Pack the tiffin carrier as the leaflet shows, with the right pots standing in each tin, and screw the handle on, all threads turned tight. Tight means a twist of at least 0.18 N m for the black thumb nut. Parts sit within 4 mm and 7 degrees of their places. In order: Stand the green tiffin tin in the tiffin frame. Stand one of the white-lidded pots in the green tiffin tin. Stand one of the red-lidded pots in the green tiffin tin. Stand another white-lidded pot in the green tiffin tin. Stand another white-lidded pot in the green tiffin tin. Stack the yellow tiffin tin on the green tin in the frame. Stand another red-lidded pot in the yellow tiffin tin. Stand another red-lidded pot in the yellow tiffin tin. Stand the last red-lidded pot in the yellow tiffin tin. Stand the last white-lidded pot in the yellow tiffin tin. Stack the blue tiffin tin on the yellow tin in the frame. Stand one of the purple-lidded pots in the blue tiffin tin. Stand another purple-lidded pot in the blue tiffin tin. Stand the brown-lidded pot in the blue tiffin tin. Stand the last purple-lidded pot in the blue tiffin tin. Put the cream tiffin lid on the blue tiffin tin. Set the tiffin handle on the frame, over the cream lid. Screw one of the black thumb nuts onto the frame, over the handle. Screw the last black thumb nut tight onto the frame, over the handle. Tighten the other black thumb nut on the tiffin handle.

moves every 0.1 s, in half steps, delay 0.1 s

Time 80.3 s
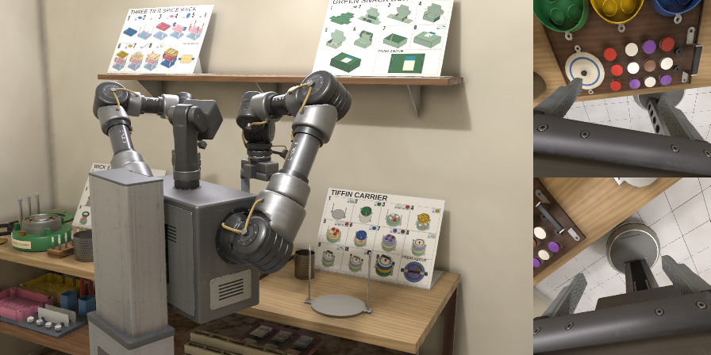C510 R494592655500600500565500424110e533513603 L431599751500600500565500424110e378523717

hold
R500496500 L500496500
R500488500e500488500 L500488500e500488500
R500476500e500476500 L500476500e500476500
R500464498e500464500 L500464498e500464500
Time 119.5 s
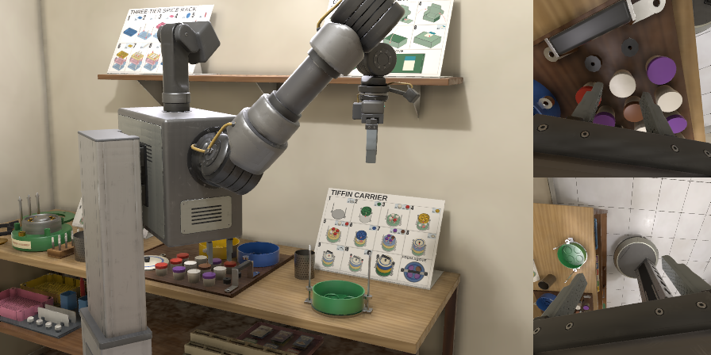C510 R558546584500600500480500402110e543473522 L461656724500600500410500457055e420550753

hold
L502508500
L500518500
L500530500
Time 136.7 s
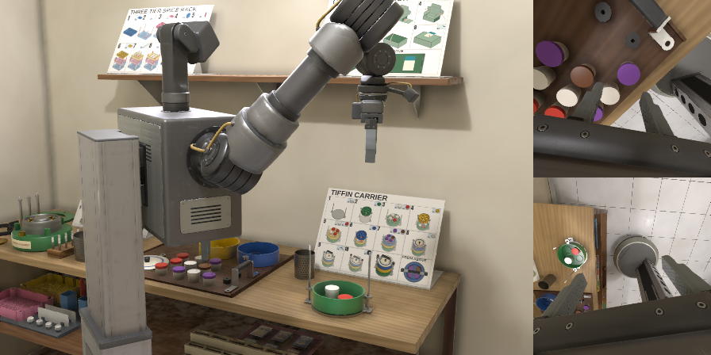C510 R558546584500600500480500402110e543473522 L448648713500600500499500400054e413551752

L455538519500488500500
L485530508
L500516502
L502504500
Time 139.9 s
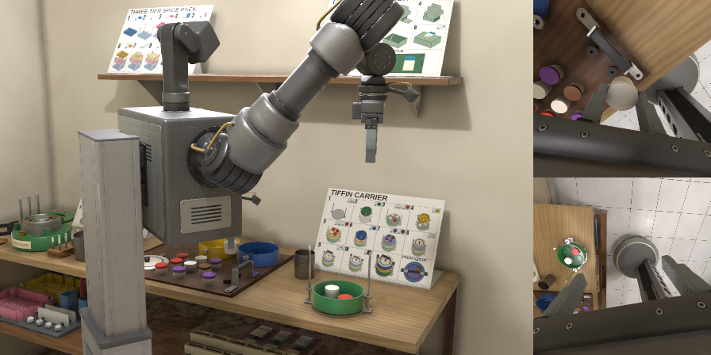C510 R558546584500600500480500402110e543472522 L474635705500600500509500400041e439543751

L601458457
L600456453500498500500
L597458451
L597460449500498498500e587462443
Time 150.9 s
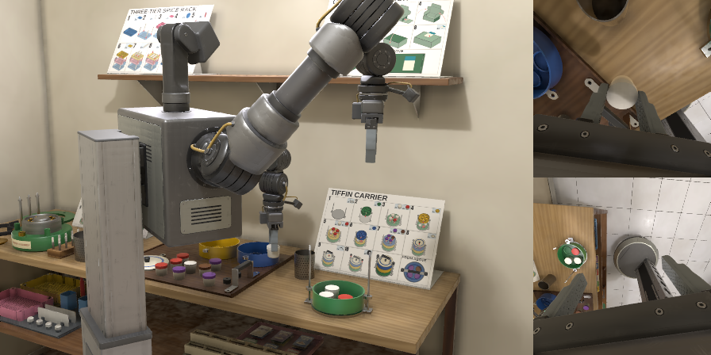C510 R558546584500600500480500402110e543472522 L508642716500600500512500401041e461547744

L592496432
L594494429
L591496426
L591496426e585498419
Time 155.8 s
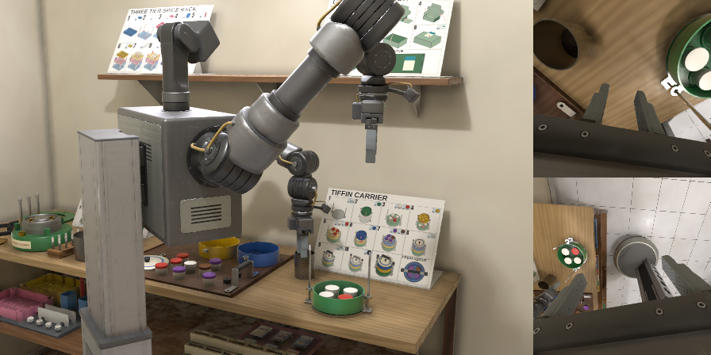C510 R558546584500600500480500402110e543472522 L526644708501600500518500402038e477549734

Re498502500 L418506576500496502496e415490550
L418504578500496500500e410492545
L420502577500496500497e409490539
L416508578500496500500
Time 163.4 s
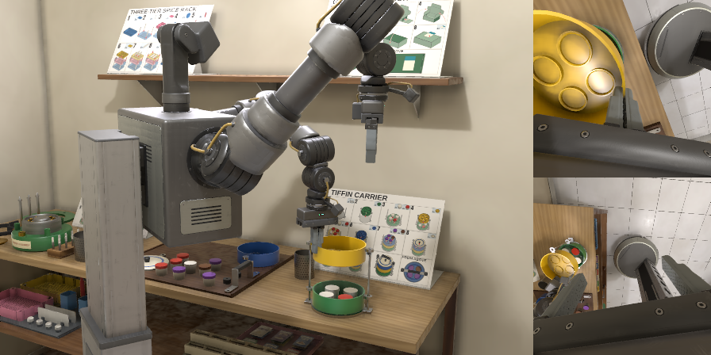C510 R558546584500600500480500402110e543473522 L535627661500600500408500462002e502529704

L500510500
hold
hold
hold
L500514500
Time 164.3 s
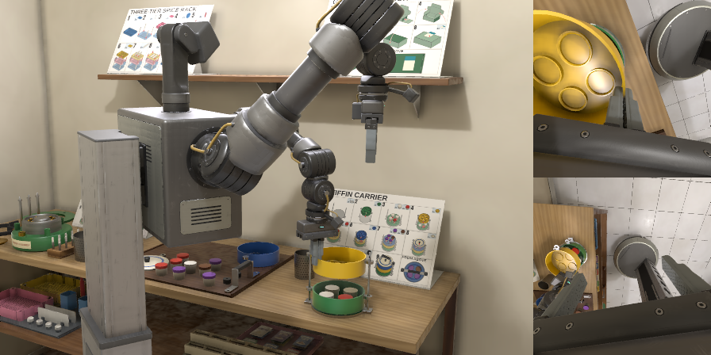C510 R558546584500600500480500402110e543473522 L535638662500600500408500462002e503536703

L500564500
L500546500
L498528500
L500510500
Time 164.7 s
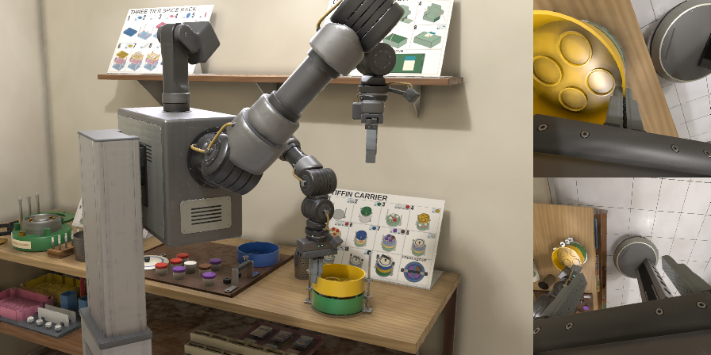C510 R558546584500600500480500402110e543473522 L535650662500600500408500462002e504545701

L500502500
hold
hold
L500502500500500500514
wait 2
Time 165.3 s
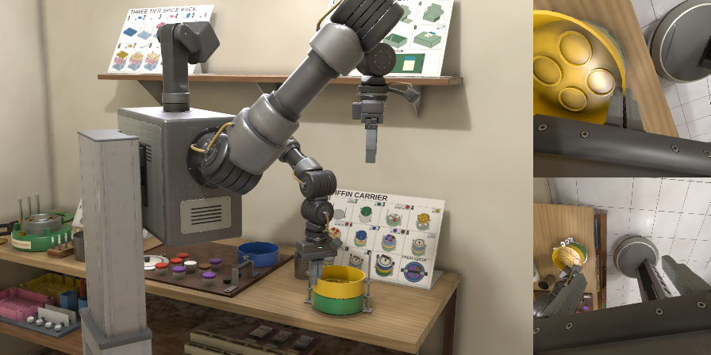C510 R558546584500600500480500402110e543473522 L535651662500600500408500462002e504547701

hold
hold
hold
L500490500
L500474500
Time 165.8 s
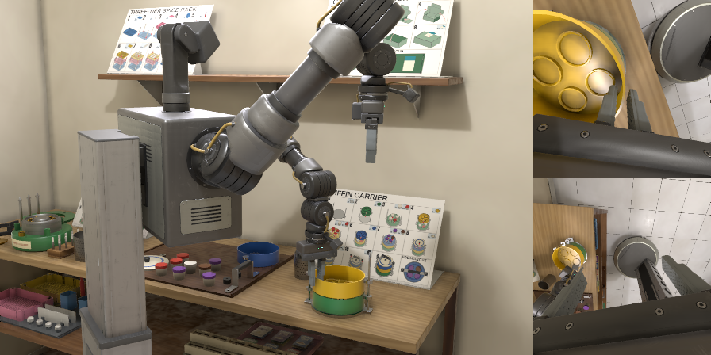C510 R558546584500600500480500402110e543473522 L535651662500600500408501462016e504547701

L493448504
L482422509
L458426523500500502505e474438544
L425458539499498502500e460460561
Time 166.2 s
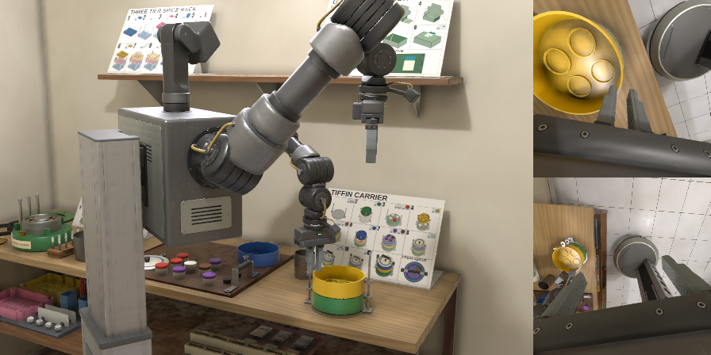C510 R558546584500600500480500402110e543473522 L534642662501600500408501462016e503540704

L404490553499498502504e448484575
L400508562e443500576
L401514568500500500503e436508575
L404514571e430504575
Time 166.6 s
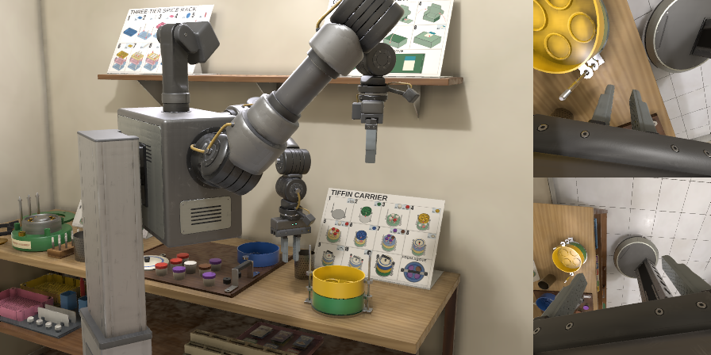C510 R558546584500600500480500402110e543473522 L517637672500600500408500461024e493535718

L407512572500500502503e420508577
L409512574e415510573
L410514578500498502503
L415512581500498500500e386528573
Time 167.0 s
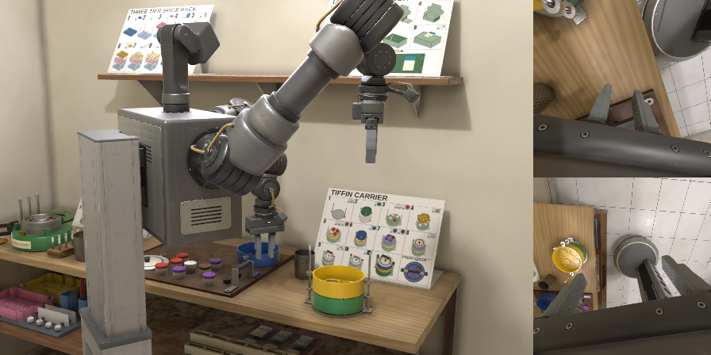C510 R558546584500600500480500402110e543473522 L496640689500600500408500461033e478537733

L415514583500500500503
L417514582500500500500
L415514583500498500503
Re500502500 L417512582e356518535
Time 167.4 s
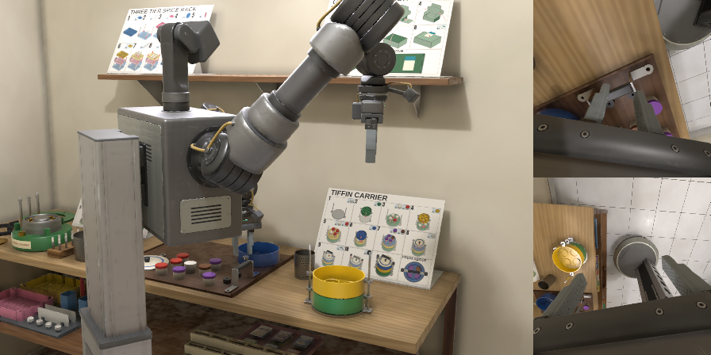C510 R558546584500600500480500402110e543473522 L479643706500600500408500460039e452541747

L416512585500500500503e347520523
L417512582
L419512582502498500504
L417514582e368514489
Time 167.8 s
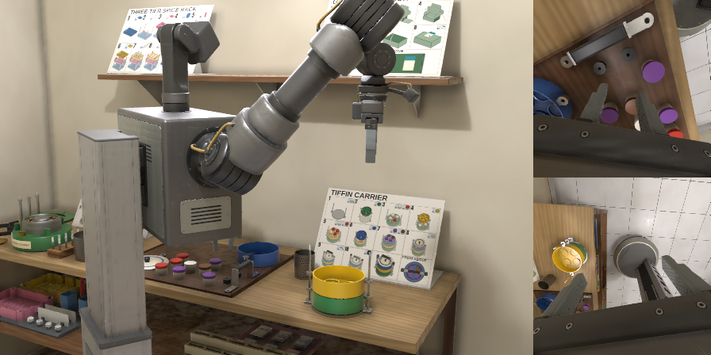C510 R558546584500600500480500402110e543473522 L462645723500600499408500460046e422544753

L418512584500498502503
L417512582
L418512584500500500503
L419514582502500500500
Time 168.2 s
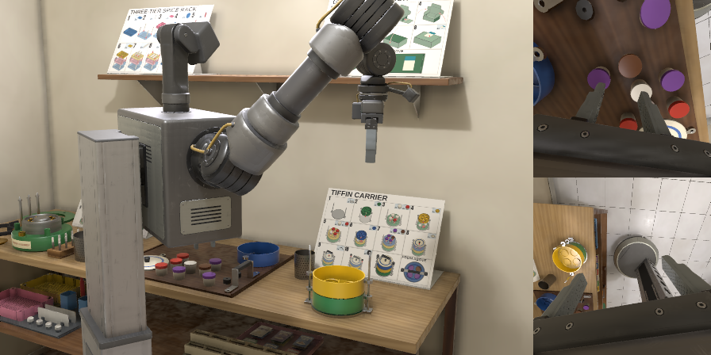C510 R558546584500600500480500402110e543473522 L445648740500600499409499459052e397546750

L420514584502500500503
L421516579
L435520563
L460526539
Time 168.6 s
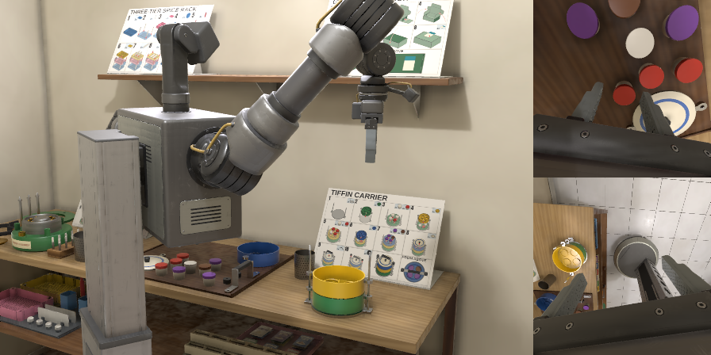C510 R558546584500600500480500402110e543473522 L428651756500600499409500459055e381547744

L483522516
L497512505
hold
L502500500500498500500
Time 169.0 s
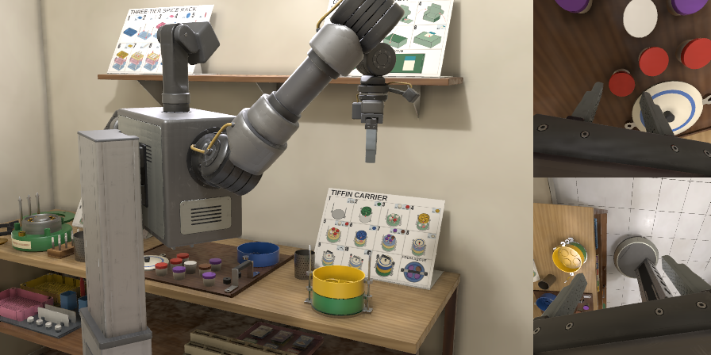C510 R558546584500600500480500402110e543473522 L425655760500600500409500459055e380547744

hold
hold
L500508500
L500518500
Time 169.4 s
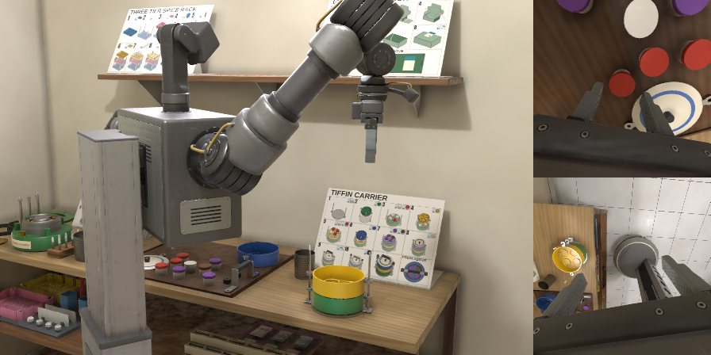C510 R558546584500600500480500402110e543473522 L425655760500600500409500458055e380547744

L500532498
L500540498
L498536499
L500526500
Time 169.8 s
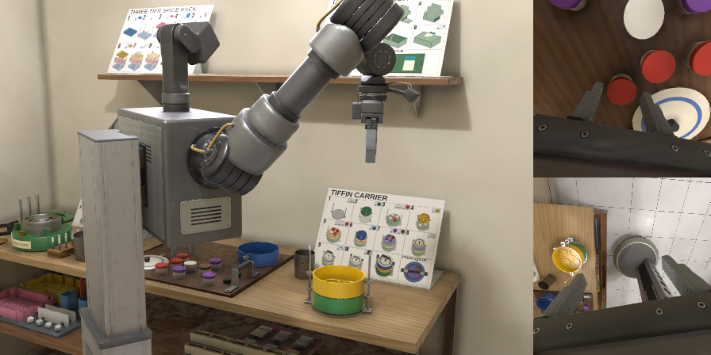C510 R558546584500600500480500402110e543473522 L425662760500600499409500458055e383548745

L500514500502500500500
hold
hold
L500498500500500500460
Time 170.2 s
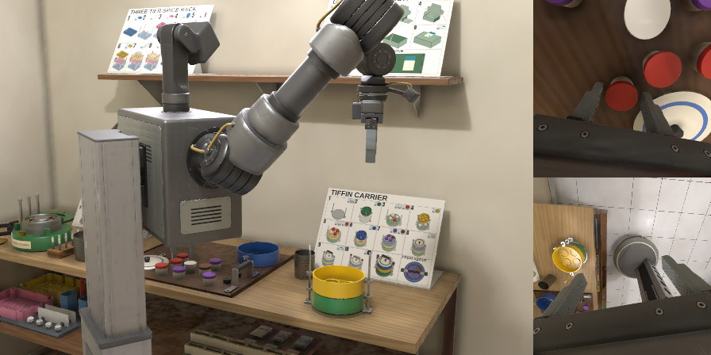C510 R558546584500600500480500402110e543473522 L425664760500600500409500458055e385549746

L500498500500500500460
L500500500500500500460
L500500500500500500460
L500500500500500500490
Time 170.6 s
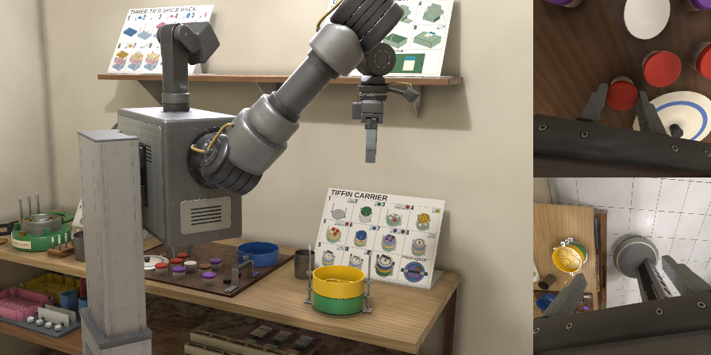C510 R558546584500600500480500402110e543473522 L425664760500600500409500458041e385549746

L500500500500500500490
L500498500500500500490
L502484500
L503464497
L518438489
L534422479500498500500
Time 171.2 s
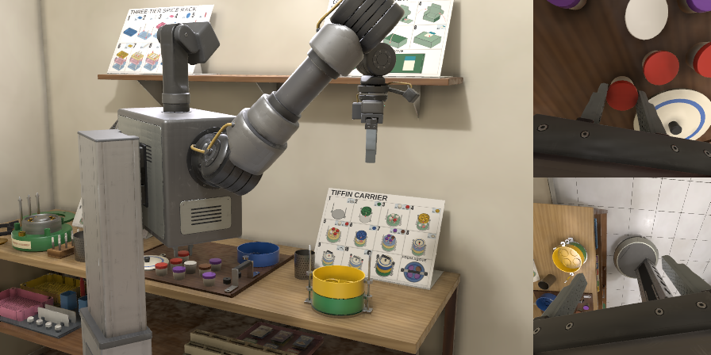C510 R558546584500600500480500402110e543473522 L425661760500600500409500458041e383548745

L559424465500496500500
L577440452
L592460446499496502500
L598472445499496502500
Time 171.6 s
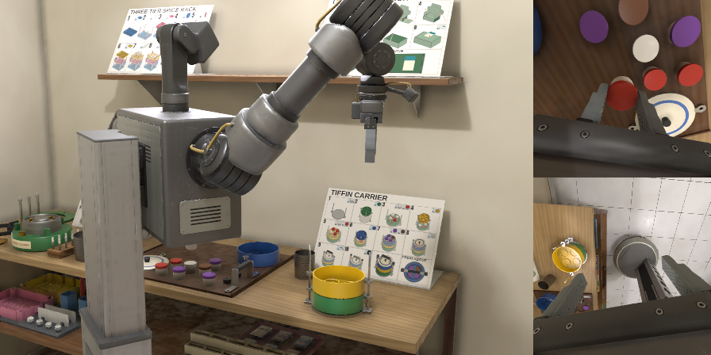C510 R558546584500600500480500402110e543473522 L436647753501600501410501457041e384546746

L599476443498496500500
L595478442500496500500e596494524
L597478441500496500500e608486521
L599478441500496500500
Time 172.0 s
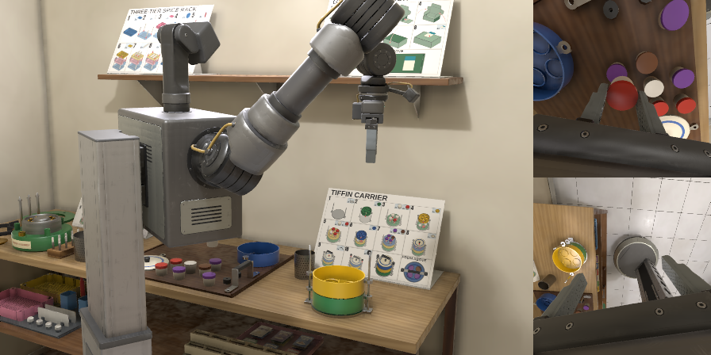C510 R558546584500600500480500402110e543473522 L455641742500600500411500454041e402546751

L597478443500496500500
L597478441
L597478441498496499500
Re500500500 L599478441498496499500e617478483
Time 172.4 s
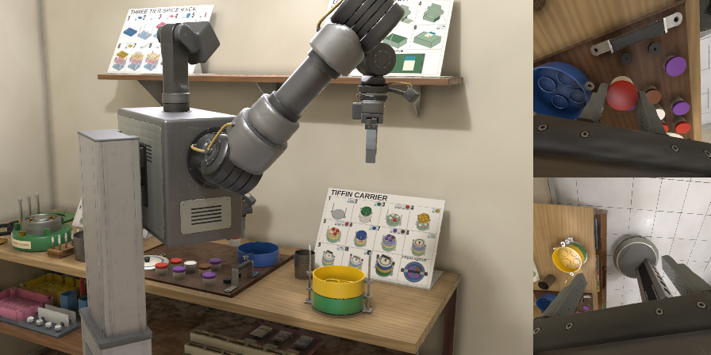C510 R558546584500600500480500402110e543473522 L475637730500600501412500452041e425544753

L597478441500496500500e621470474
L597476443500496500500e614468470
L597478441500496500500
L597478443500496498500
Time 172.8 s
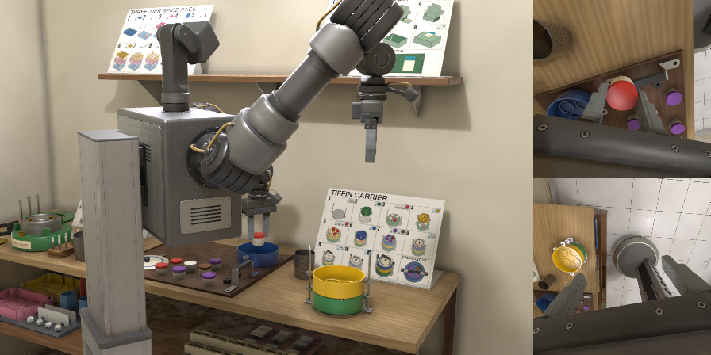C510 R558546584500600500480500402110e543473522 L495633718500600500414500449041e450539748

L595480442e601472448
L597476441500496500500e601462440
L592476440500496500500
L591476436500496500500
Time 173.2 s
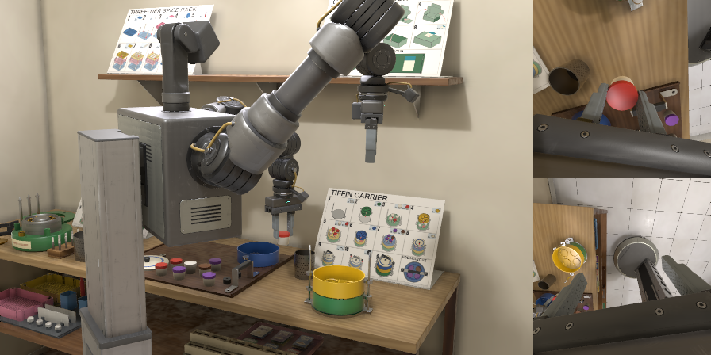C510 R558546584500600500480500402110e543473522 L515628706500600500415500447041e471534738

L590478432500496498500
L587478427500496498500e581478420
L582478422500496500500e577468413
L577476419502496500500e569476413
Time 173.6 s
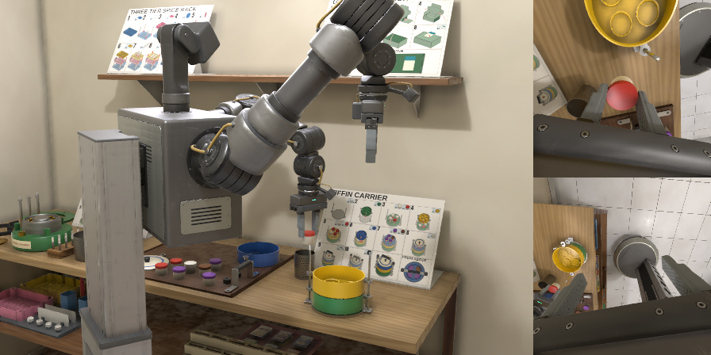C510 R558546584500600500480500402110e543473522 L531624694500600499417499444041e487531724

L569478411e563490412
L562482408500496498500e557494412
L558498408500496498500e552506411
L551522413500496498500
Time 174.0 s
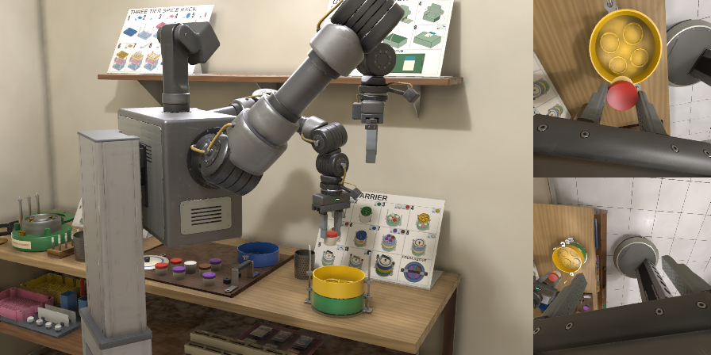C510 R558546584500600500480500402110e543473522 L548619674500600500419500442041e501527705

L535560432
L522590457500498500500
L510608481
L503606497
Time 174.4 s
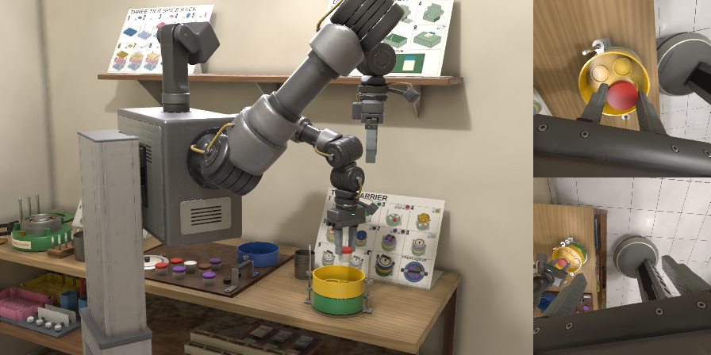C510 R558546584500600500480500402110e543473522 L556630660499600500420500440041e509536691

L499588502
L499562502
L499540502
L498526500
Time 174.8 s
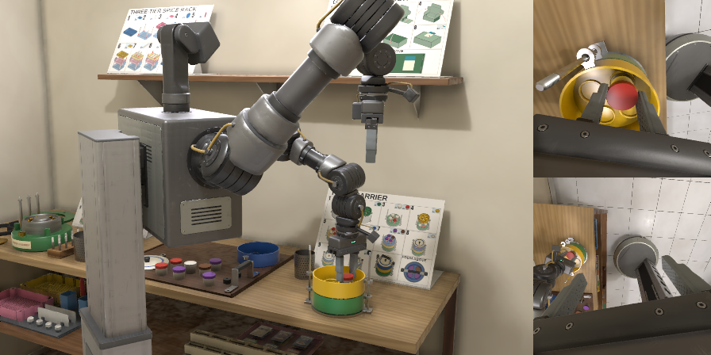C510 R558546584500600500480500402110e543473522 L557648659500600500420500440041e510550687

hold
hold
hold
L500500500500500500510
L500500500
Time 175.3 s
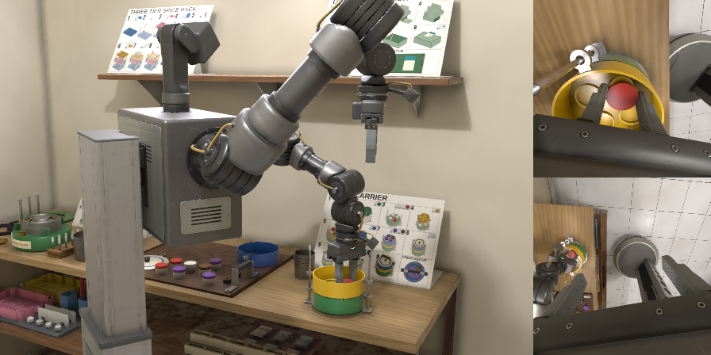C510 R558546584500600500480500402110e543473522 L557651659500600500420500440041e510552686

hold
hold
L500492500
L500476500
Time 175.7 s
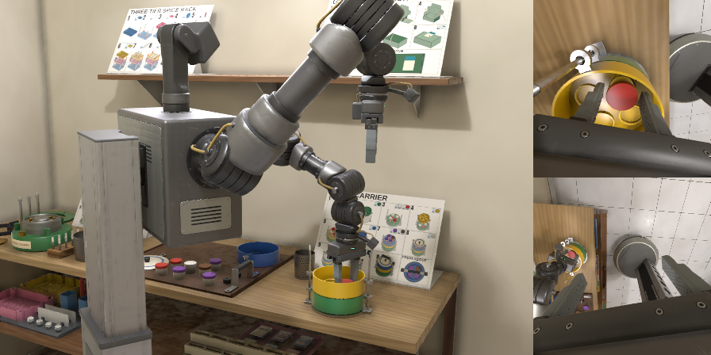C510 R558546584500600500480500402110e543473522 L557651659500600500420500440051e510552686

L500450500
L498422500
L493400506
L483394513
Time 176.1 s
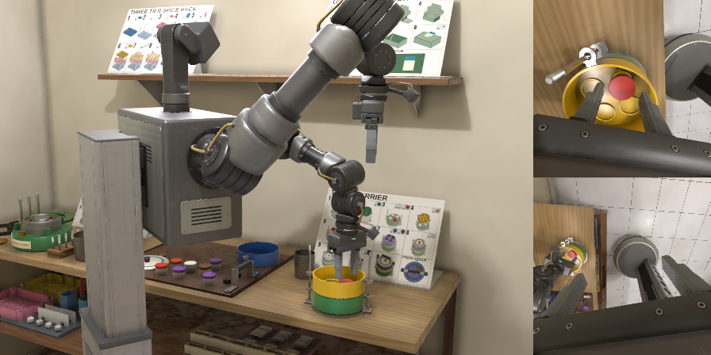C510 R558546584500600500480500402110e543473522 L557642659500600500420500440051e510546689

L465408527500502500500e474428554
L441432545500504500500e461426569
L422466560500506502500e452448582
L412494569499506502500e445474588
